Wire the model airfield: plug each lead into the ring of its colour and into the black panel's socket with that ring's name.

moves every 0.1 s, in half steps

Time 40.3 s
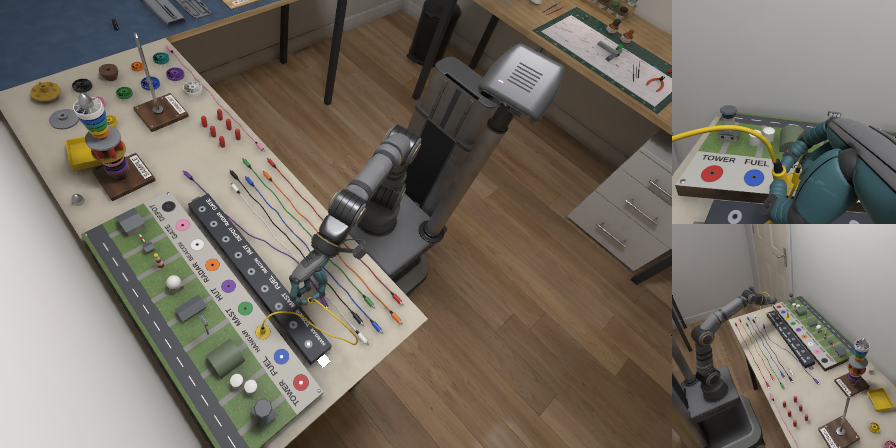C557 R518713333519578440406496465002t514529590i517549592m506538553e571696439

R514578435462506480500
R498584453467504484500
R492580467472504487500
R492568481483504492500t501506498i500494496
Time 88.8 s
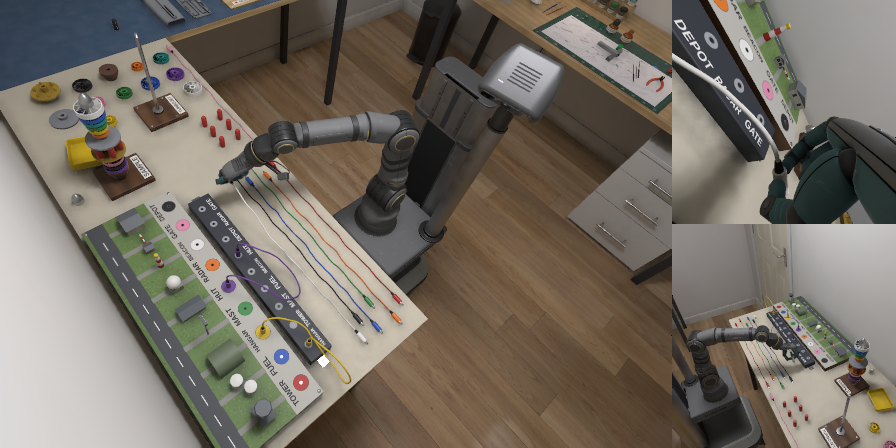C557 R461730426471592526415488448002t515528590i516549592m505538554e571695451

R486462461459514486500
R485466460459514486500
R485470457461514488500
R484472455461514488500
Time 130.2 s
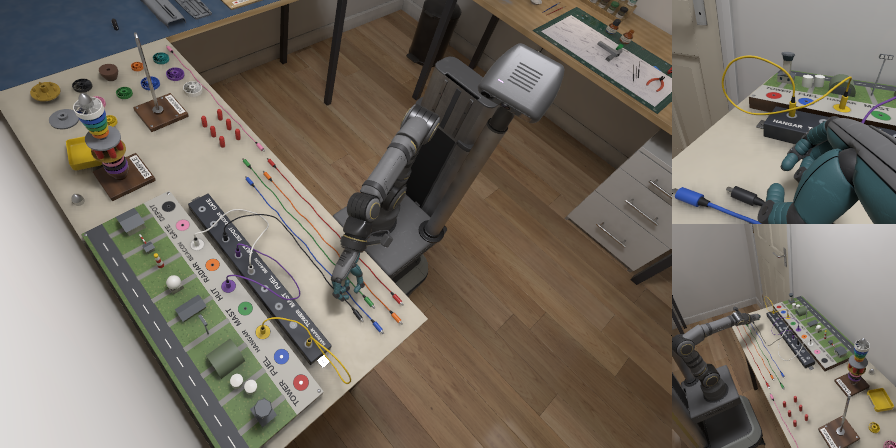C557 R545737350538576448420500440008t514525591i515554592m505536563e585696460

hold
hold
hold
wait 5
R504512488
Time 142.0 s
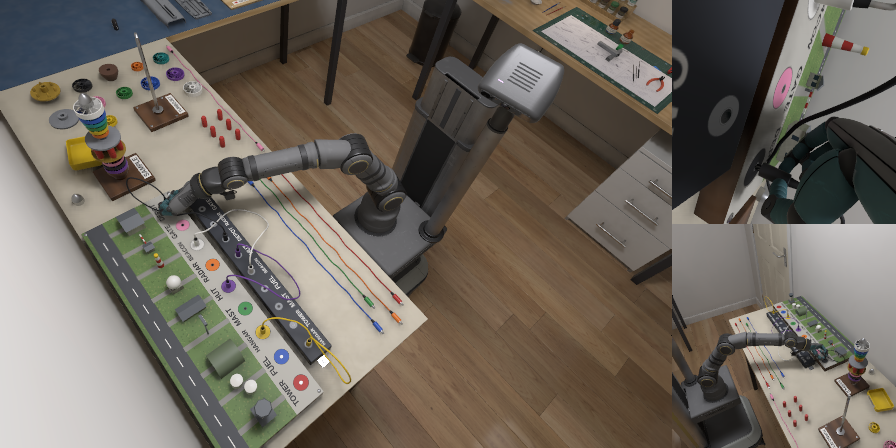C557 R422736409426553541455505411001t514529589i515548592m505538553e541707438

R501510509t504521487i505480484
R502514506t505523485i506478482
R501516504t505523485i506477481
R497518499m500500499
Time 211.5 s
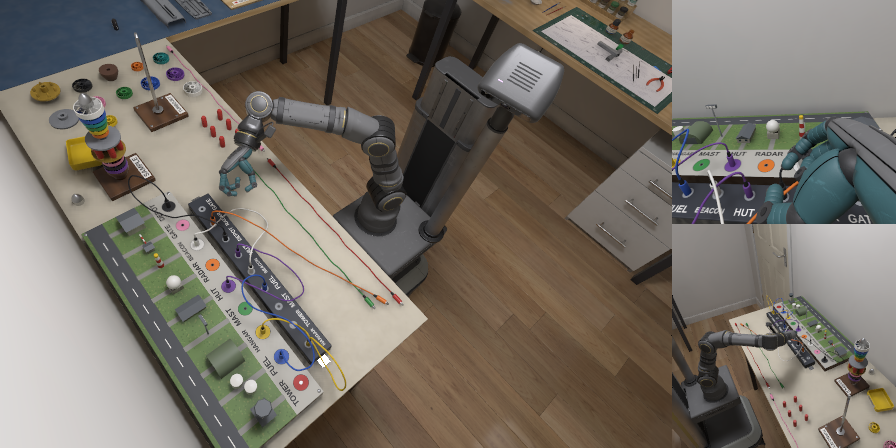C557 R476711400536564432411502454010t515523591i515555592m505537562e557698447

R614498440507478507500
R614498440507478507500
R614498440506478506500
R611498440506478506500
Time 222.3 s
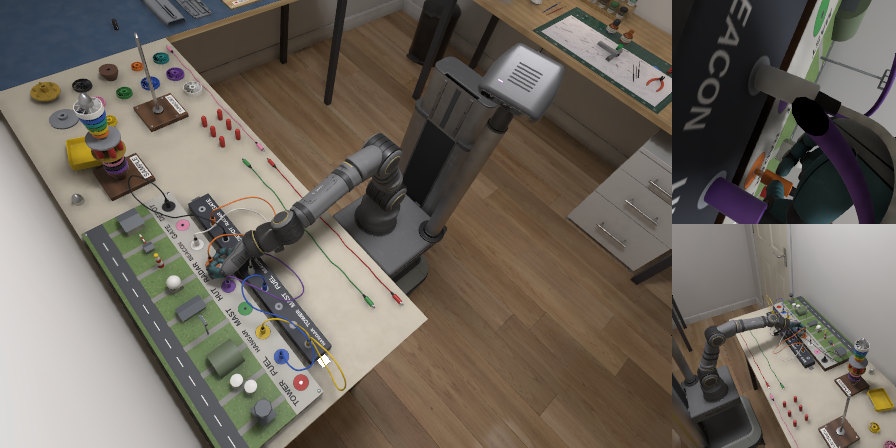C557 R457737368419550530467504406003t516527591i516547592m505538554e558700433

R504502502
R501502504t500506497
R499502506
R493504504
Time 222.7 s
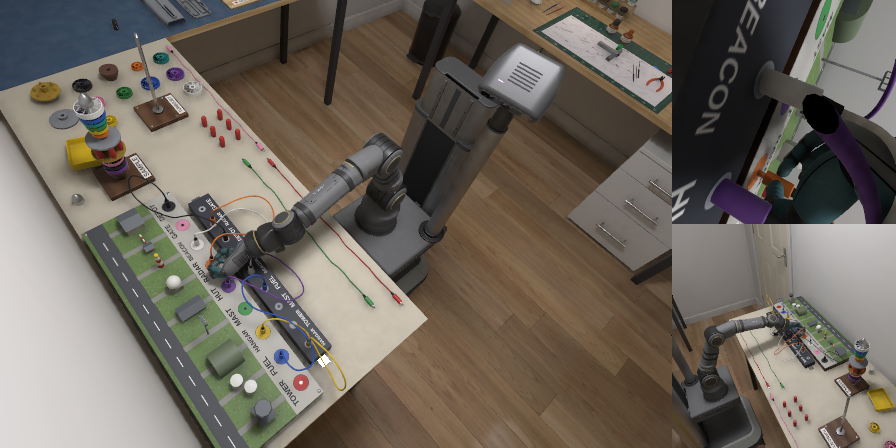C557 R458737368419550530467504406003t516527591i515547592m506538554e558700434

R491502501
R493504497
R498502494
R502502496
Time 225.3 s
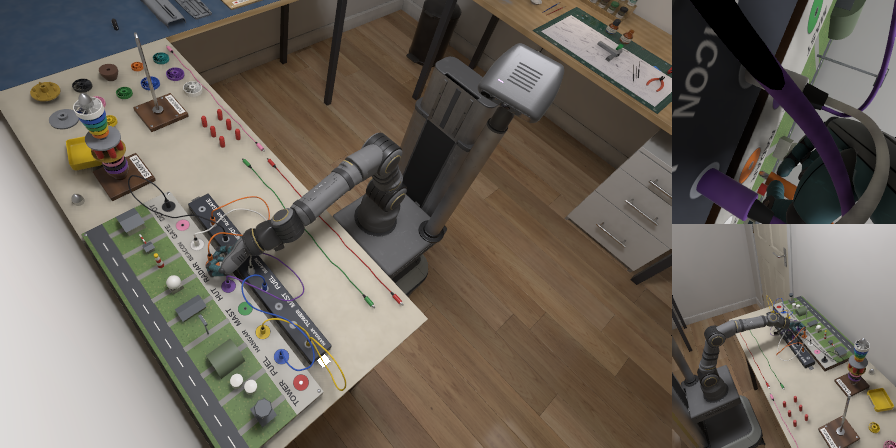C557 R457735369419550530467504406003t515527591i515547592m506538554e558700434

R500500500
hold
hold
hold
hold
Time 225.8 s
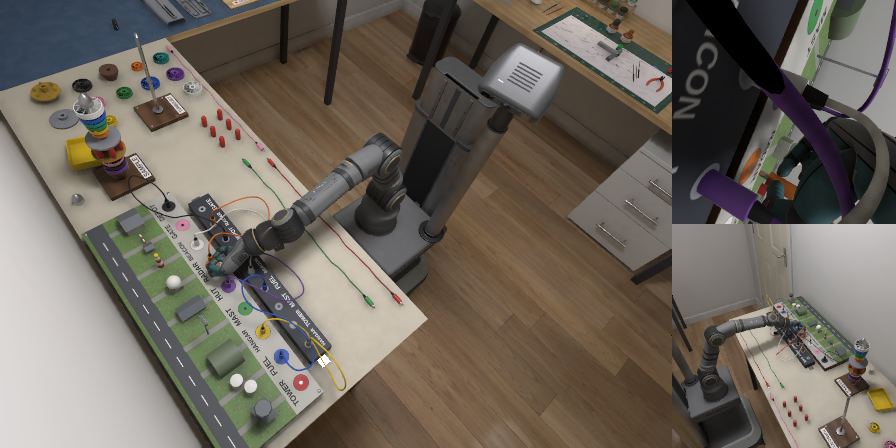C557 R457735368419550530467504406003t515527591i515547592m506538554e558700434

hold
hold
hold
hold
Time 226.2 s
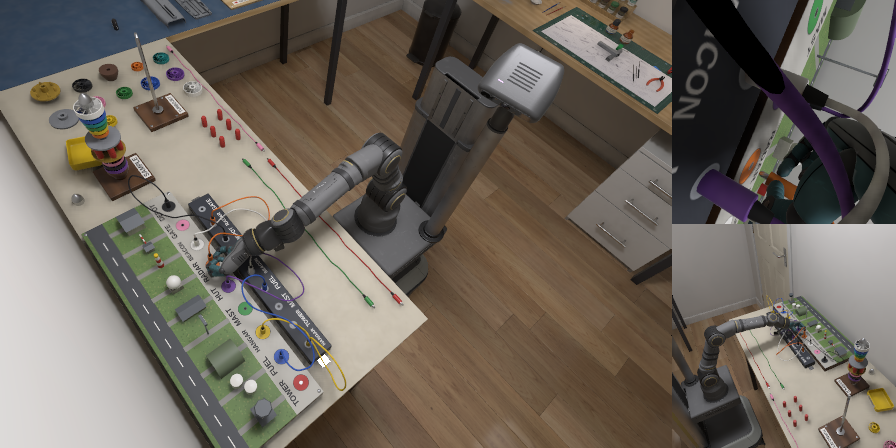C557 R457735368419550530467504406003t515527591i515547592m506538554e558700434

hold
R502504499502500503500
R503508498503500508500
R503510498504500509500
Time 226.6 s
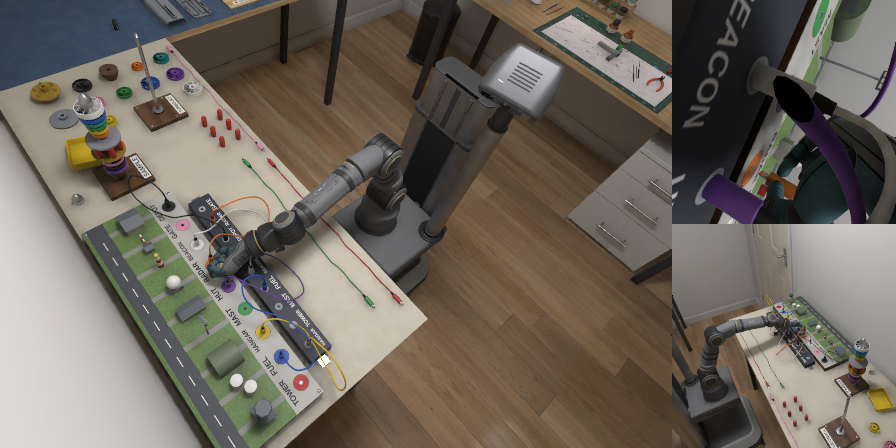C557 R458736368417547531467504406003t515527591i515547592m506538554e559700434

R502510499
R500510500502500503500
R500510500
R499508498
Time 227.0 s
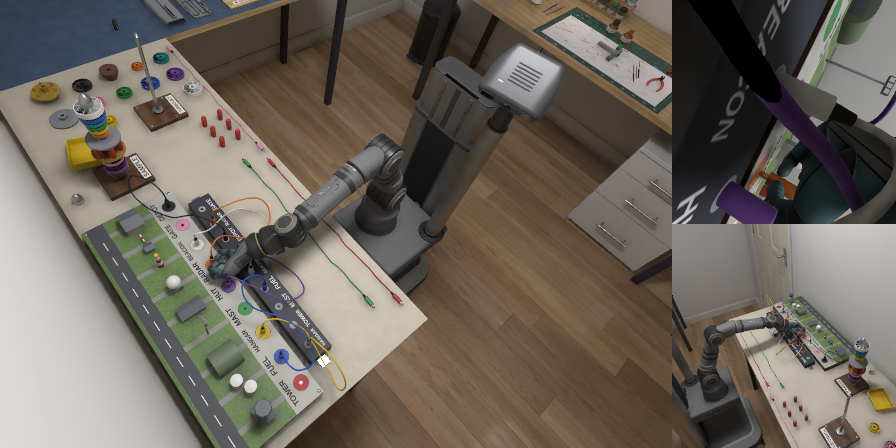C557 R458737368416545531467504406003t515527591i515547592m506538554e559700433

R497508499t500507497i501494497
R498506497t500508496m500500499
R499506498t500509496i501492496
R502506499i502492495
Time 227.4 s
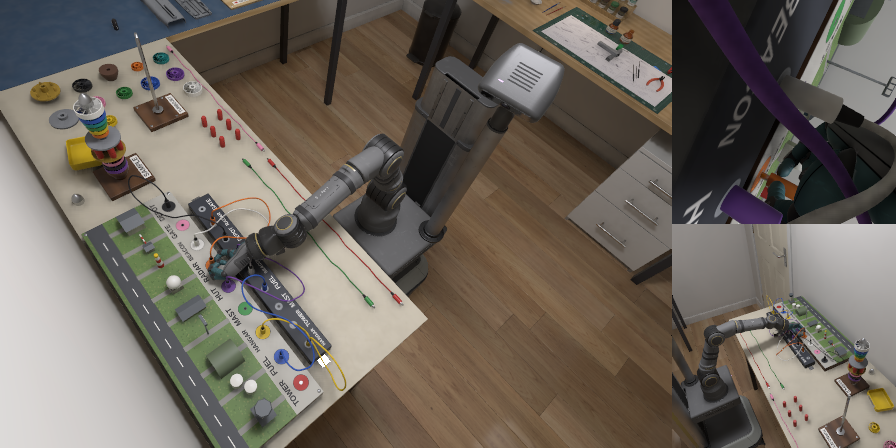C557 R458738368416546531467504406003t514527591i515547592m506538553e559700433

R503506501t501510495i502491494
R501506502t502511495i502490494
R498506504
R493506504
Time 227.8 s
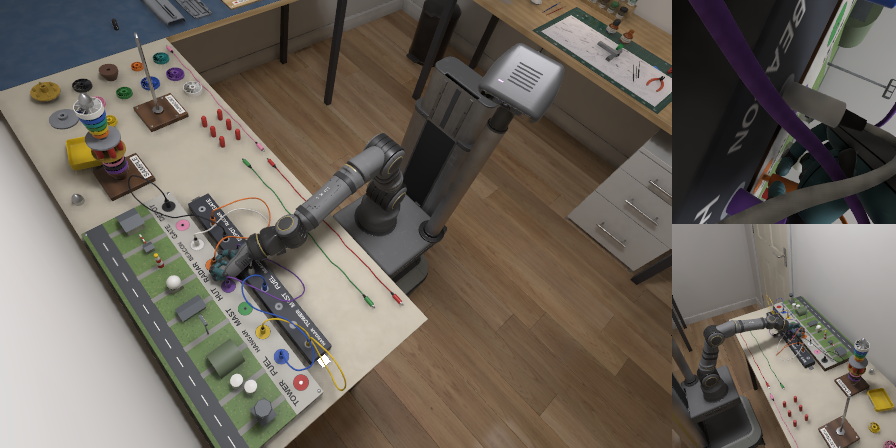C557 R458738368416546530468504405002t514527591i517547592m506538553e559700433

R489506502
R492506498501502502500
R495504496
R501504497
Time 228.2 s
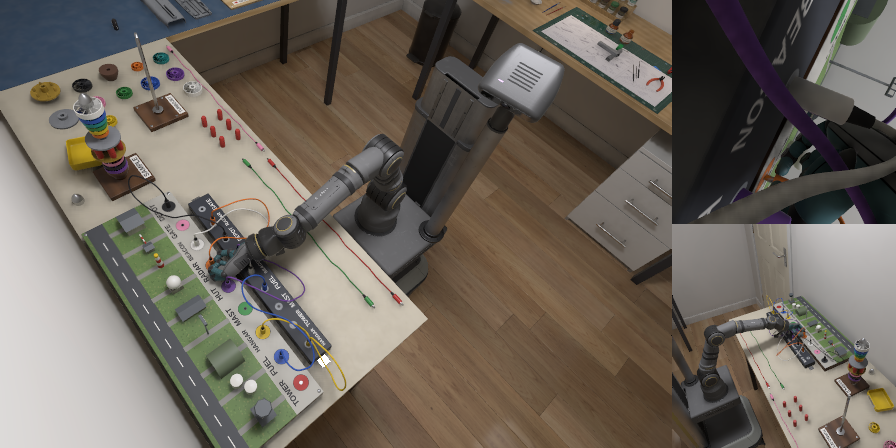C557 R458739368416546531467504406002t514527591i517547592m506538553e559700433

R503504501
hold
R498504501
hold
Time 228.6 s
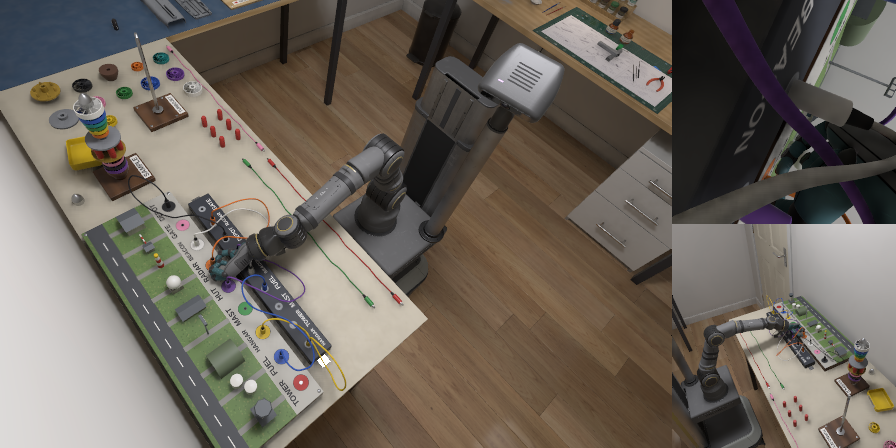C557 R458739368416546531467504406002t514528591i517547592m506538553e559700433

hold
R498506504t503513493i501488493
R499508506t504519489i502483488
R498510504t505522486i504481485
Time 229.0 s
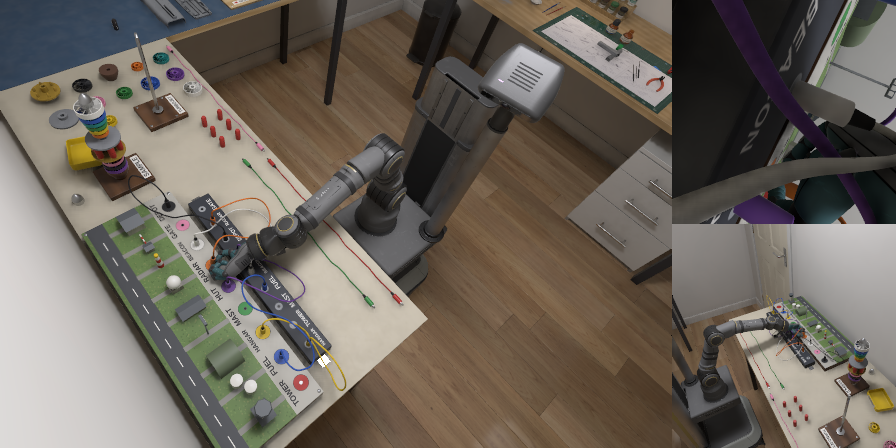C557 R458739369416545531468504405002t514527592i515547593m506538553e560700433

R497510502
R494512499t505522485
R493514497
R493514500
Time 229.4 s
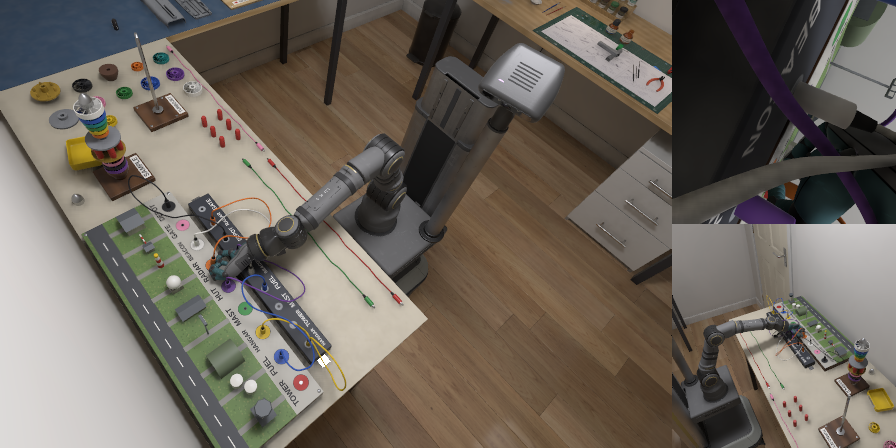C557 R458739368416545531467503406002t514527592i515547592m506538553e559700433

R492516503
R493516504
R497512502
Rt501517490i503485490
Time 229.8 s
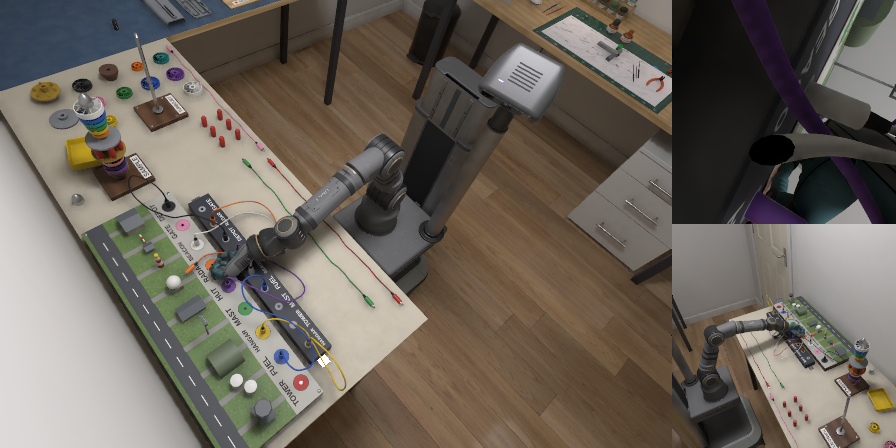C557 R458740369416545531467504406000t516533588i517541589m506538553e559700433

hold
hold
Rt502518488i504484487
R497502499500500500500
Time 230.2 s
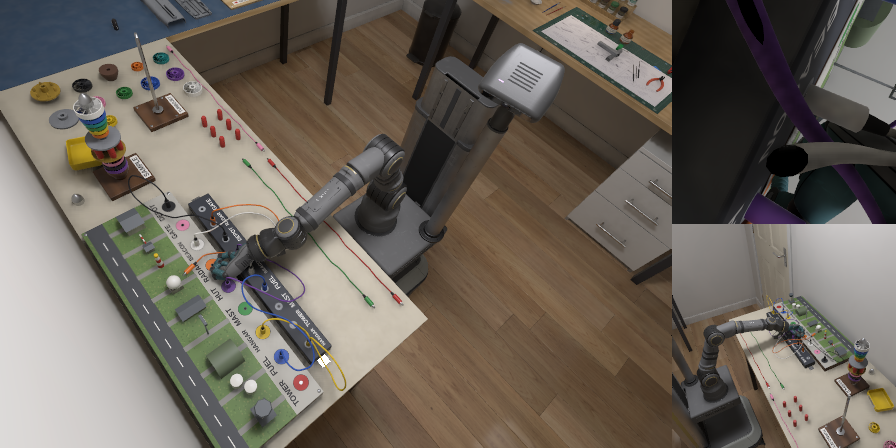C557 R458740369416545531467504406000t516534589i516541590m506538553e559700433

hold
hold
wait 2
R501480502
R502456503499502498500i504484487
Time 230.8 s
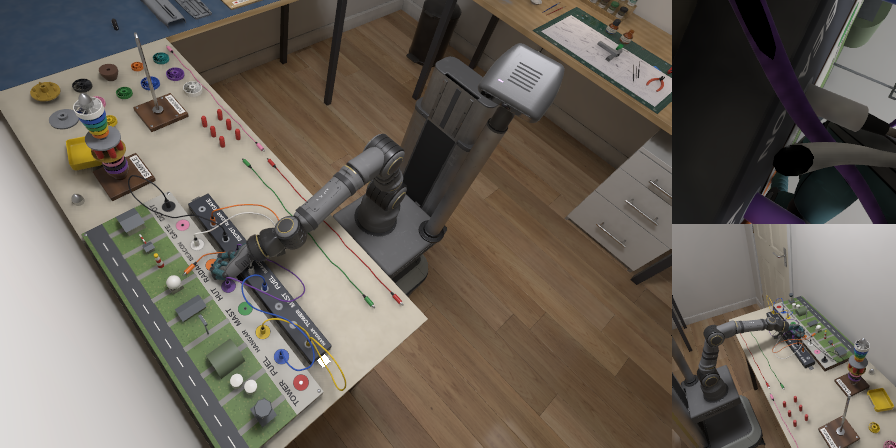C557 R458740369416545531467504406000t516534590i516541590m506538553e560700433

R509426506497508495500t501512492i503489492m500500502
R516408506495514489500t500504497i501499498m500499503
R525400505490522482500t499493500i499510501m500499508
R529404507488528475500t499496501i499507502
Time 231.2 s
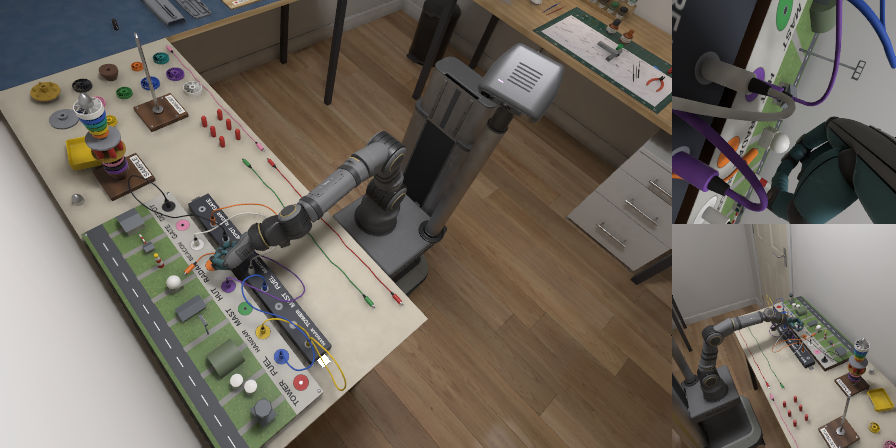C557 R461726370421551535461503408000t516533589i517544590m506537557e560699435

R528424510484530472500t499491501i498510502m500500505
R523444513479532473500t499495501i499505501m500500503
R518464517479532476500t499495500i499505500
R515474519477532477500t500497500
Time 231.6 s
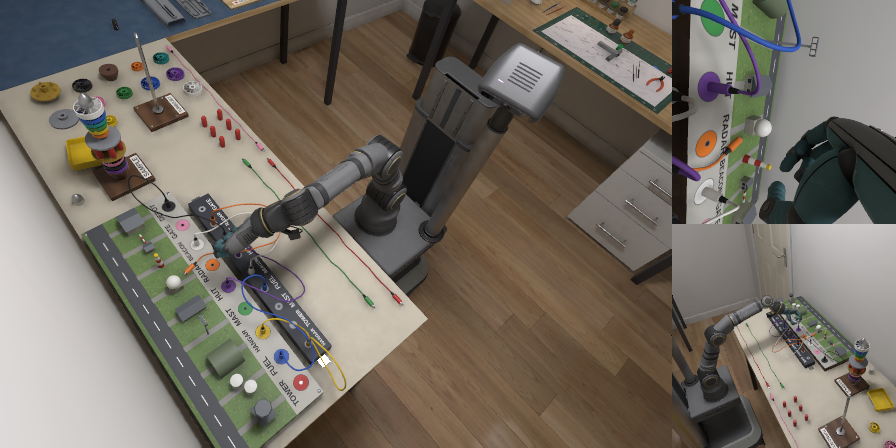C557 R465715372436565541446501416006t514526590i515553592m506537562e558701432

R512484521475532478500
R510492522475534478500
R508498523475534478500t500500501
R506502523475532478500t500501501i500499500
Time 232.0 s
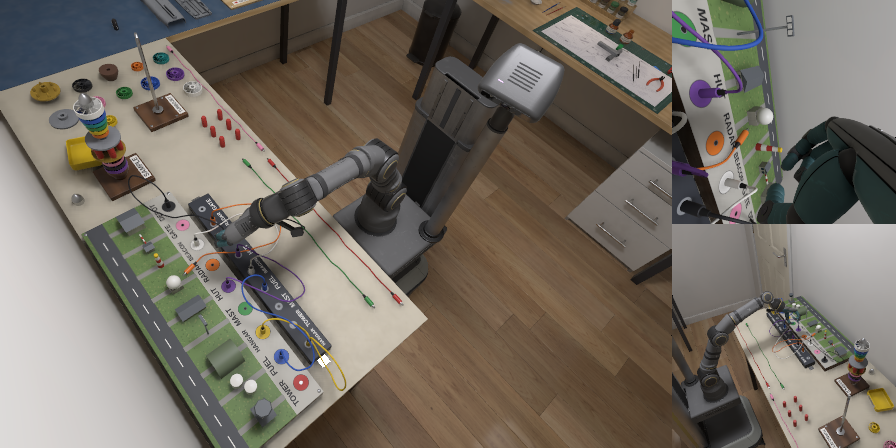C557 R469713376457580541429498430009t514524590i515555592m506537563e556702430

R504502524474532479500t500501500
R504504524472532480500
R503504522473532482500
R501504519472532483500
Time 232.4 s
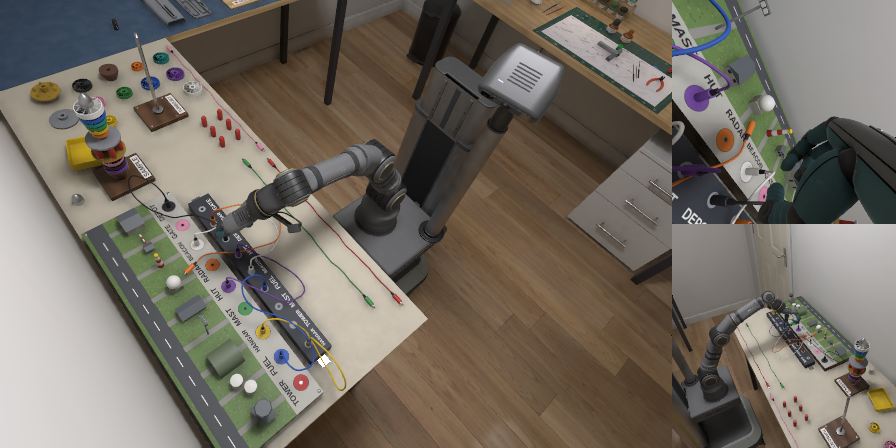C557 R470714379475591534416497446008t515525590i515554592m506537563e554703430

R497504517471532486500
R494502516471532486500
R492502513469532487500
R488500511468532488500
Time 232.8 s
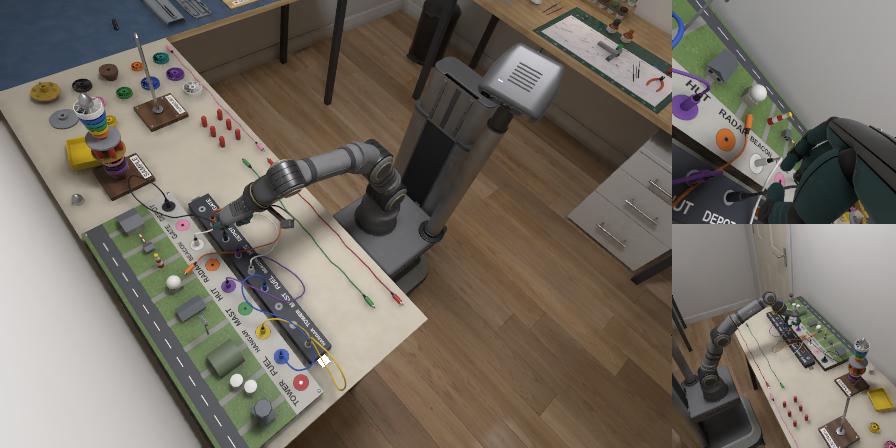C557 R470715381488597520407496464008t515525590i515554592m506537563e553703431

R487500509467532491500
R486498507468532492500
R483498504468532495500
R479496502468532495500
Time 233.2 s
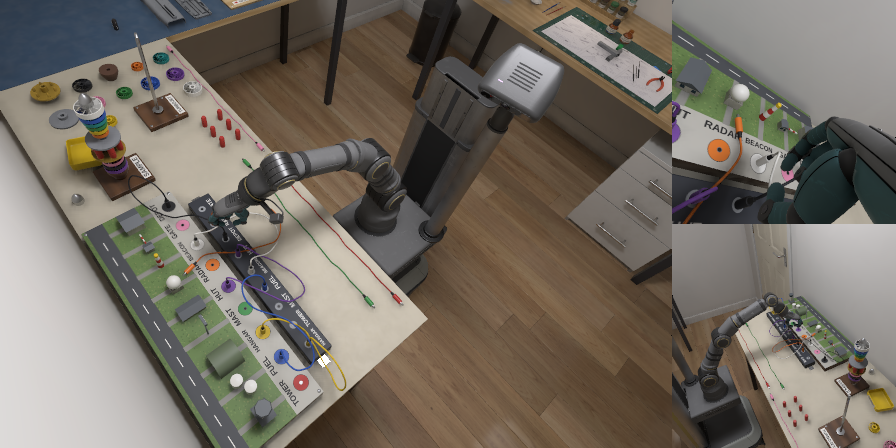C557 R468715382495600502401496483008t515525590i515554592m506537563e551703432

R477496498467532498500
R476496497467532498500
R477500494467532501500
R476502492467532501500
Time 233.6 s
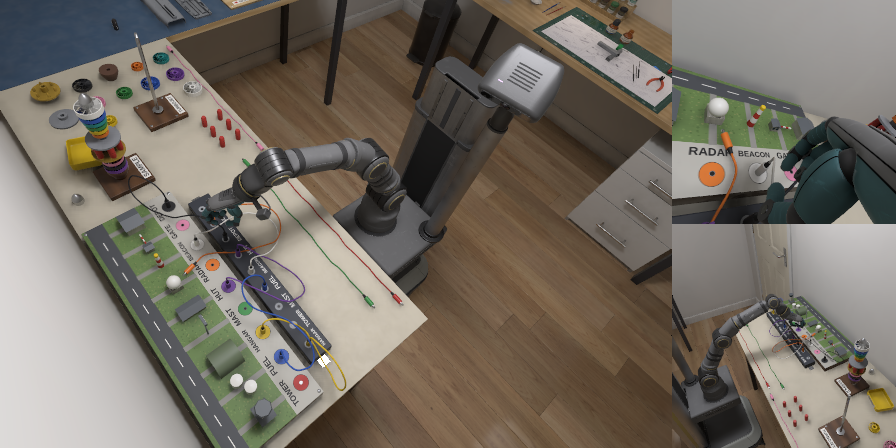C557 R464715381495598483400496504008t515525590i515554592m506537563e550704432

R474506491467532501500
R474512491468532502500
R473520489466532503500
R473526485467532505500
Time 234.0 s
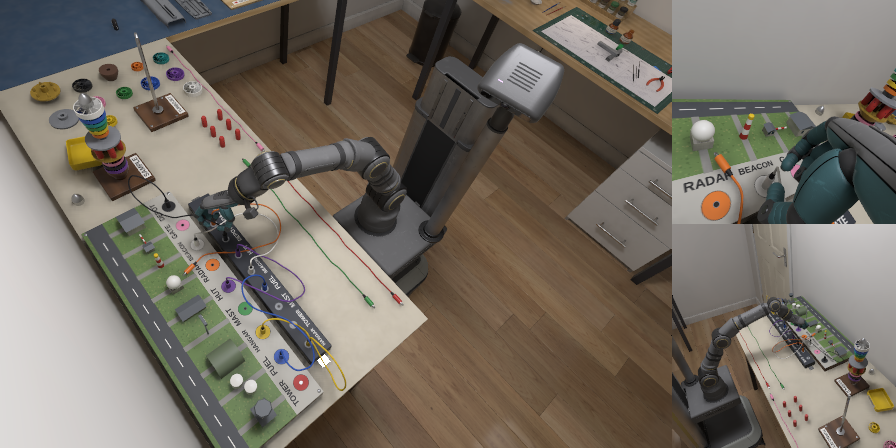C557 R460716379489593465403497524008t515525590i515554592m506537563e551703432

R471536481468532507500
R470546477470532508500
R470556474472530512500
R472560473473528511500
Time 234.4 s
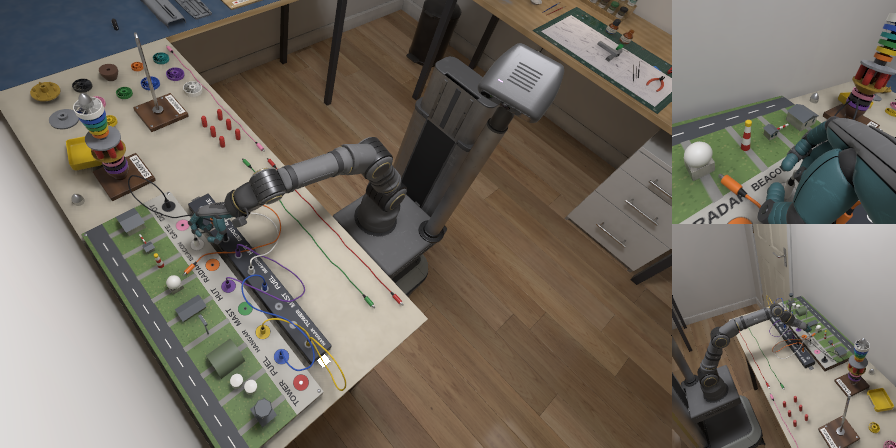C557 R454724374476584452410499543008t515525590i515554592m506537563e553703432

R476554475478524510500
R481544479483518507500
R489526488489510505500
R494512494
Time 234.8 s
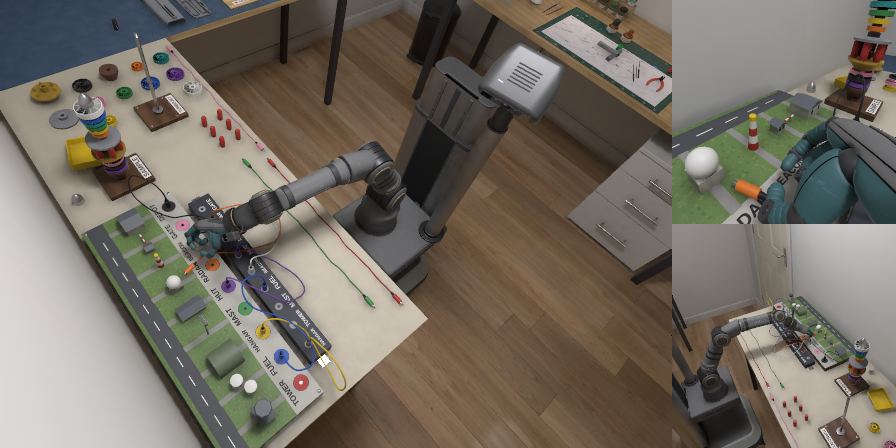C557 R450731371467577446415500553008t515525590i515554592m506537563e553704429

hold
hold
hold
R489516488500502500500m499500500
R480532477500504500500
